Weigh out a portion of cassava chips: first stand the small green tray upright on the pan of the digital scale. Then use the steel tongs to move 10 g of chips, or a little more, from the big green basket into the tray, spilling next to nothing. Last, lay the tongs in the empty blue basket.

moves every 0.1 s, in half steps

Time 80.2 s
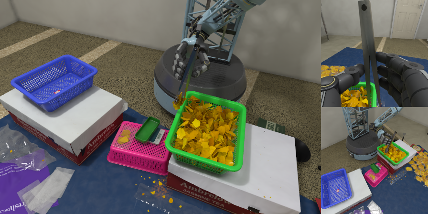C545 R528613412469517406405501531023t500469675i530510678m500515677r470520677e583515407

R420508540499518502500e457534497
R425514539500518500500e453530498
R430522537500516500500e475546500
R442542530502510501500e511576504
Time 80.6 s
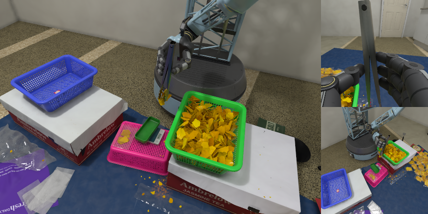C545 R511617420458517411409501542023t500469675i530510678m500515677r470520677e575525406

R457554524500506500500e527590506
R468572521500506500500e511594512
R476582518e490584513
R478586516e474580517
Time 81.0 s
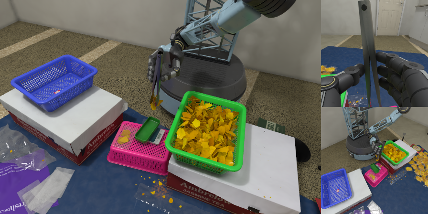C545 R503631425456517412411501545023t500469675i530510678m500515677r470520677e576544409

R479588514e477580520
R481582515e511586524
R483572514e543590530
R488554511e548572528
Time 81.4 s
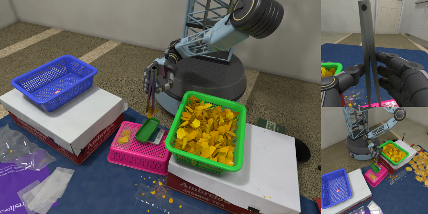C545 R499649428456517412411501545023t500469675i530510678m500515677r470520677e578563414

R491538508r500497499e528546519
R497518503e508518509
R500506500
hold
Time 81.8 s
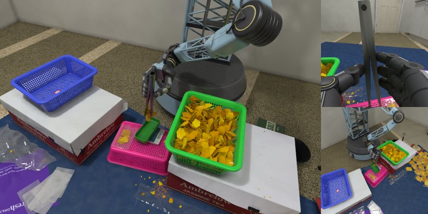C545 R498654429455517412411501545023t500469675i530510678m500515677r470520677e581570417

hold
R500498500
hold
hold
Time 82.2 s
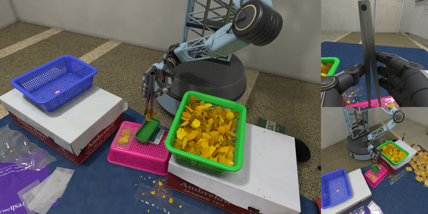C545 R498654429455517412411500546023t500469675i530510678m500515677r470520677e581569416

hold
hold
hold
hold
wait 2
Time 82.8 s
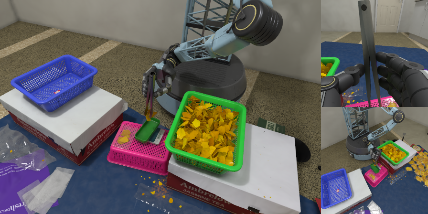C545 R498654429455517412411500546023t500469675i530510678m500515677r470520677e581569416

hold
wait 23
R498508499e487500500
R495516496e477502501
R492526493e476508503
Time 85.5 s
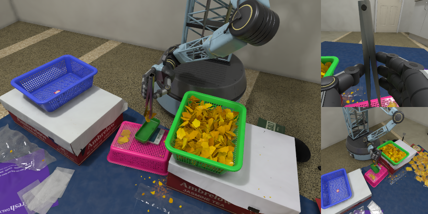C545 R497657428455517412411500546023t500469675i530510678m500515677r470520677e578569416

R492532491e465508504
R492536493e453504502
R494536494t500509498i500492497r500497500e459506504
R495534494e461506505
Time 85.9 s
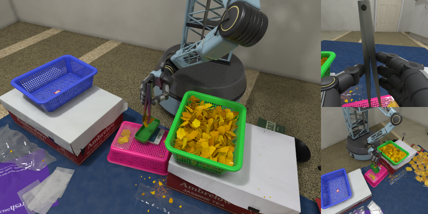C545 R496665427455517412411500546023t500469675i530510678m500515677r470521677e570571417

R497530497e455502505
R499526497e456502505
R500524500e465504506
R500520500e473506506
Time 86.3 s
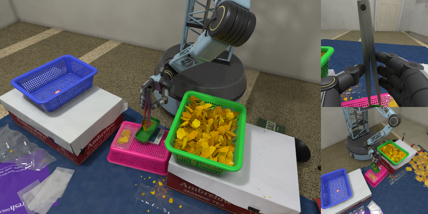C545 R495670426455517412411500546023t500469676i530509678m500515677r470520677e561572418

R500518500e475506507
R500514500e484506505
R500510500
hold
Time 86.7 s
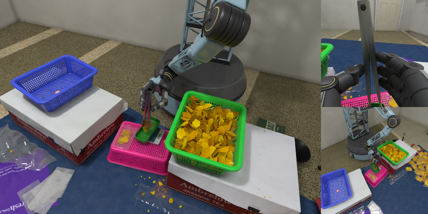C545 R495673426455517412411501546023t500469676i530509678m500515677r470520677e558573419

hold
hold
hold
hold
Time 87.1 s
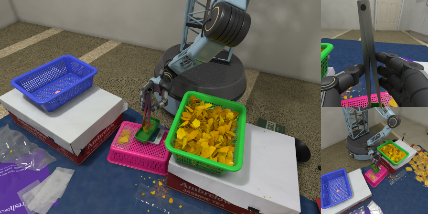C545 R495673426455517412411500546023t500469676i530509678m500515677r470520677e558573419

hold
hold
hold
hold
R500504500e489502503
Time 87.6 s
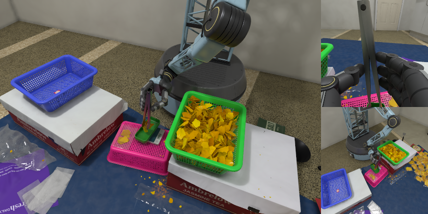C545 R495673426455518412411500546023t500469676i530509678m500515677r470520677e558573419

R500510500e478500504
R500510500e471500506
R500508500e473500506
Re484500503
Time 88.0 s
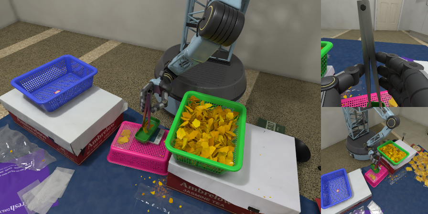C545 R495675426455517412411500546023t500469676i530509678m500515677r470520677e553573420

hold
R500500500
hold
hold
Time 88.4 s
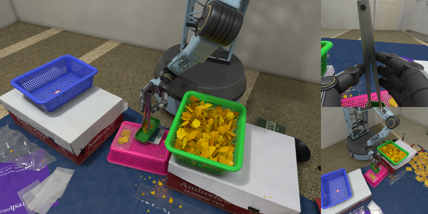C545 R495675426455518412411500546023t500469676i530509678m500515677r470520677e552573420

hold
hold
hold
Rt500505499i500496498m500497499r500498499
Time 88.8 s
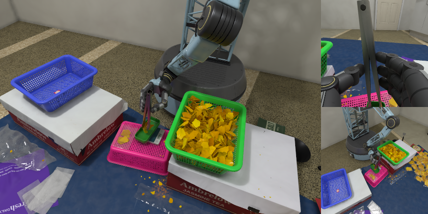C545 R495675426455518412411500546023t500469676i530509678m500515677r470520677e552573420

Rt500501500i500499500m500499500r500499500
Rt500499500i500501500m500501500r500501500
hold
Rt500501499i500500499m500501499r500501499
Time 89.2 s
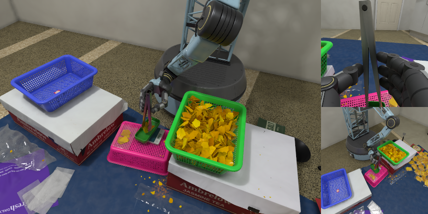C545 R495675426455518412411500546029t500465676i530512679m500517678r470522678e552573420

Rt500501499i500500499
Rt500502499
Rt500503499
Rt500502499i500498499m500501500r500501501
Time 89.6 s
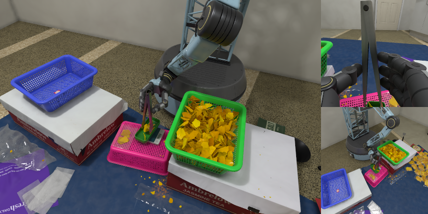C545 R495675426455518412411500546032t500463676i530514679m500519678r470524677e552573420

Rt500506499i500496499m500498500r500499501
Rt500510498i500494498m500496499r500496500
Rt500513497i500492497m500494498r500494498
Rt500511497i500494497
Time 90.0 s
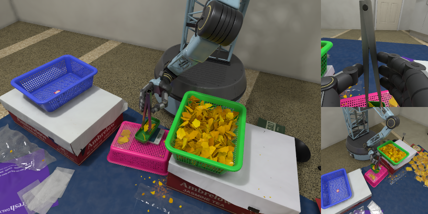C545 R495675426455518412411500546027t500468675i530512678m500517677r470522678e552573420

Rt500502500i500498500m500499500r500499500
Rt500495501i500503501m500503501r500503501
Rt500494501r500504501
Rt500496500i500502500m500503500
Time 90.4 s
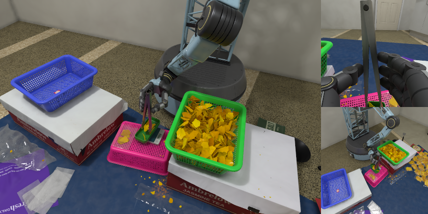C545 R495675426455518412411500546032t500464676i530514679m500519678r470525678e552573420

Rt500499500m500501500
hold
Rt500502500
Ri500497499
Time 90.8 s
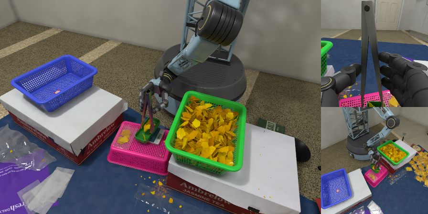C545 R495675426455518412411500546038t500461676i530516679m500521678r470527678e552573420

Rt500506498i500495498m500497499r500497499
Rt500510498i500494498m500496499r500495499
Rt500511498i500494498m500495499
R500492500i500494498r500495499
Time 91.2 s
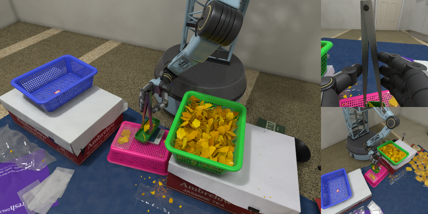C545 R495675426455518412411500546031t500465675i530514678m500519678r470524678e552573420

R500480500t500506499
R500466500t500503499i500496499
R501452498t500501500r500498500
R504440495500502500500i500498500m500499500r500499500e508452480
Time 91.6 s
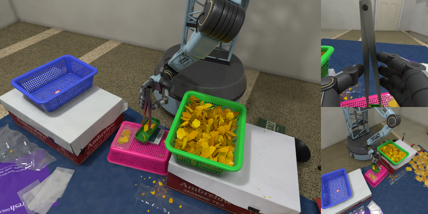C545 R495669426455518412411500546028t500466675i530512678m500518677r470523678e552567418

R507430490500504500500t500501500e510436474
R514422483500508500500t500501500m500500501e515422471
R517418478500510500500t500501500
R521416473500512500500t500501500r500499500
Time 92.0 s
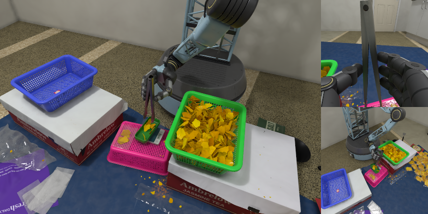C545 R498652423451519415414500550032t500464676i530513679m500519678r470523678e555550412

R519414472501512498500i500498499m500499499e518392476
R522414471501512498500r500499500e523386480
R522414471502512501500t500502499e525386487
R527422468502512501500r500499500
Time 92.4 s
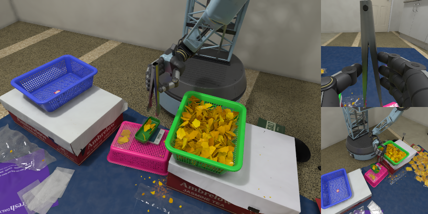C545 R502634417443520420419500558033t500463676i530513679m500519678r470524678e560526407

R532432464500510500500
R542444459500506500500e537412501
R553458452500504500500m500499500e547422502
R561470446t500503500e549438505
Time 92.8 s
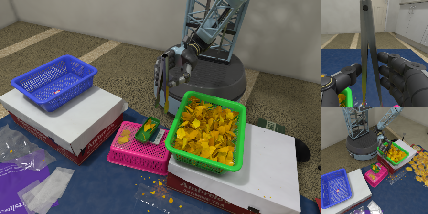C545 R510622410439521424422500562034t500462676i530513679m500519678r470524679e568505407

R566478443e551446505
R570482444
R571488447
R574494452
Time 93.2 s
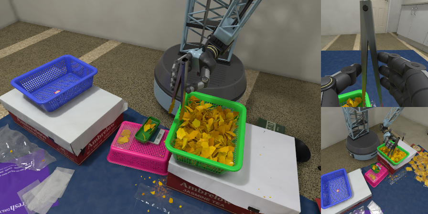C545 R526617397438521424422500563035t500461676i530513679m500519678r470524679e578495409

R577500455
R577506461e549492505
R573510466e547498504
R563510473e539500504
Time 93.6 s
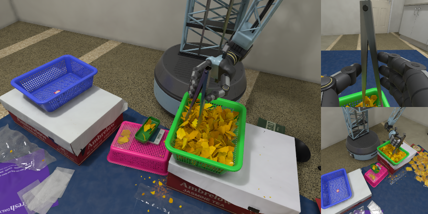C545 R543618388438521424422500563035t500461676i530513679m500519678r470524679e588493410

R546508479
R527504487
hold
hold
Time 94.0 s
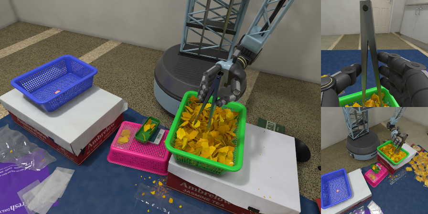C545 R550620385438521424422500563035t500461676i530513679m500519678r470524679e591493410

hold
hold
R498510499t500505499r500498499
R496520499t500509498i500496499m500497499r500497499
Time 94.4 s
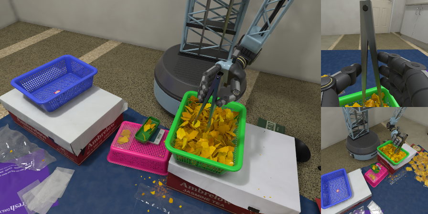C545 R549620385439521424422500563034t500462676i530513679m500519678r470524679e591494410

R496532499t500513497i500494498m500495498r500495498
R496538499t500514497i500492498m500494498r500494498
R496542499t500510497
R496540501t500505499i500495499
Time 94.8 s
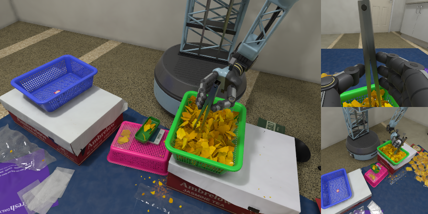C545 R549627385438521424422500563023t500470675i530510678m500516677r470521677e591502409

R499534502t500501500i500497499m500498500r500498500
R501528503t500500501m500499500
R503526503t500500501i500498499r500499500
R501524503t500500501m500500501
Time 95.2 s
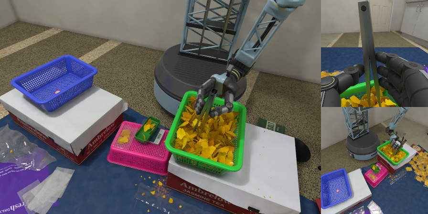C545 R549635385438521424422500563025t500468676i530510678m500515677r470520677e591509408

R501518503
R501512503t500501499i500499499r500500501
Ri500499500
R500504500m500500499
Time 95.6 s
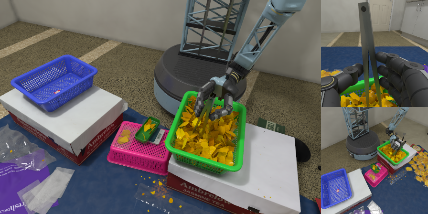C545 R549638385439521424422500563028t500465676i530510678m500516679r470522678e591512408

hold
Rr500499499
Rt500502500
hold
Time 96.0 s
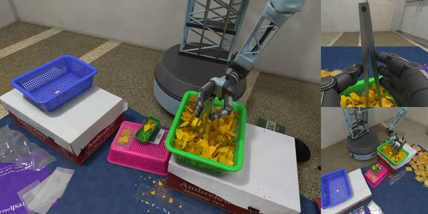C545 R549638385439521424422500563029t500465676i530511679m500517678r470522678e591512408

hold
Rt500504499m500499500r500498499
Rt500508498i500496498m500497499r500496499
Rt500512497i500494498m500495499r500494499
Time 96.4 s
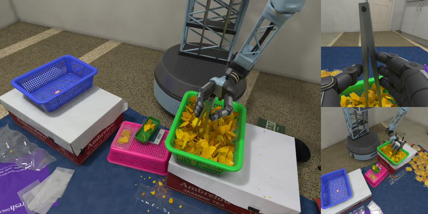C545 R549638385439521424422500563029t500465676i530511679m500517678r470522678e591512408

Rt500513496i500494497m500494498r500494498
Rt500511497r500494498
Ri500494497r500494498
Ri500494498
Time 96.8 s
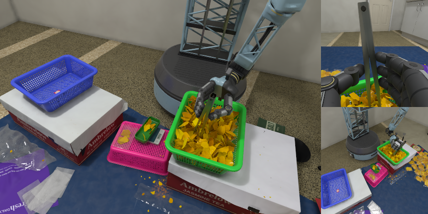C545 R549638385439521424422500563023t500469675i530509678m500514677r470520677e591512408

Rm500496499
hold
hold
hold
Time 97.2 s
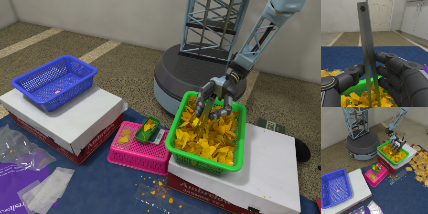C545 R549638385439521424422500563021t500469675i530508678m500514677r470519677e591512408

hold
hold
hold
hold
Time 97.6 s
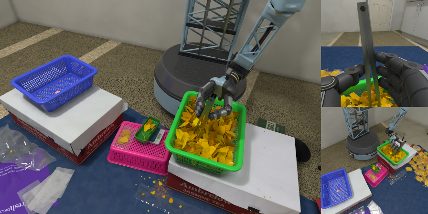C545 R549638385439521424422500563021t500469675i530508678m500514677r470519677e591512408

R500492500
R500484500
R498476499
R496468499
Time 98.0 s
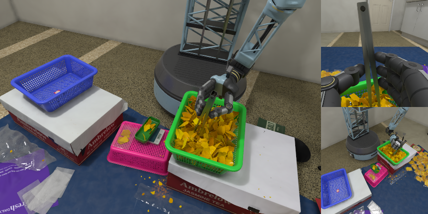C545 R549635385439521424422500563021t500470675i530508678m500513677r470519677e591509408

R494458500e503458505
R492450504
R490442505
R486438506
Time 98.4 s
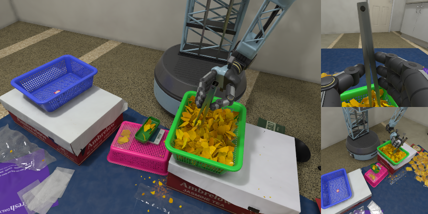C545 R547625386439521424422500563021t500470675i530508678m500513677r470519677e590499409

R485438508
R487444508
R490456505
R493470502
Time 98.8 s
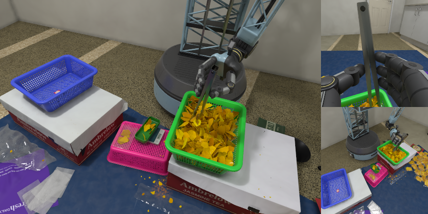C545 R544613387439521424422500563021t500470675i530508678m500513677r470519677e588487412

R496484501
hold
hold
hold
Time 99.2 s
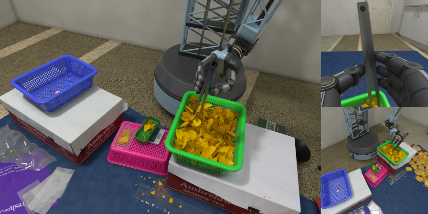C545 R544611388439521424422500563021t500470675i530508678m500513677r470519677e587485412

hold
hold
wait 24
Rt500509498i500496499m500496499r500495499
hold
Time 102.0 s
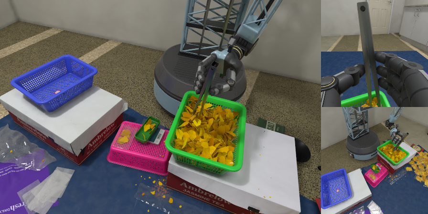C545 R544611387439521424422500563020t500470675i530508678m500513677r470518677e587485412

hold
hold
Ri500494498m500495498r500494498
hold
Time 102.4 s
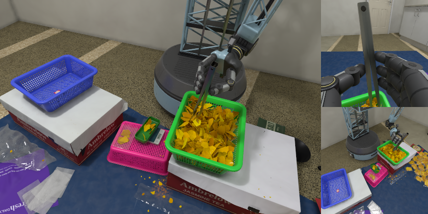C545 R544611387439521424422500563019t500471675i530508678m500513677r470518678e587485412

hold
hold
hold
hold
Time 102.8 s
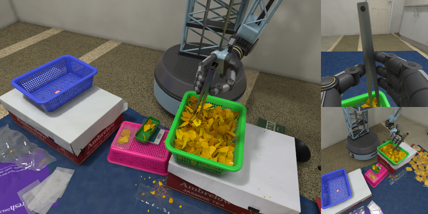C545 R544611387439521424422500563019t500470675i530507678m500512677r470517677e587485412

hold
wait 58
R487500508
R472502516
R454506526
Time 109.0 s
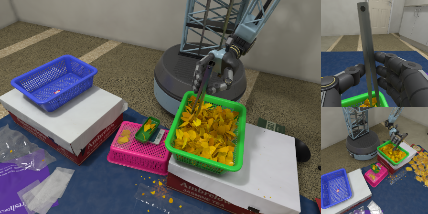C545 R541612389439521424422500563019t500470675i530507678m500512677r470517677e586486412

R442508532497500501500e474526490
R432510537e468536490
R427510538e463532491
R422512541
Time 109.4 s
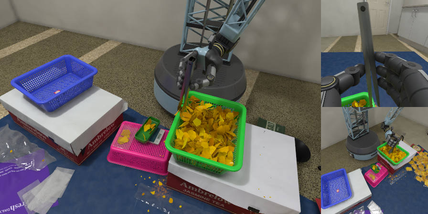C545 R527614397439520424422500563019t500470675i530507678m500512677r470517677e578492410

R424510541497500501500
R424512541
R427514540499502502500
R434522538499502502500e458548495
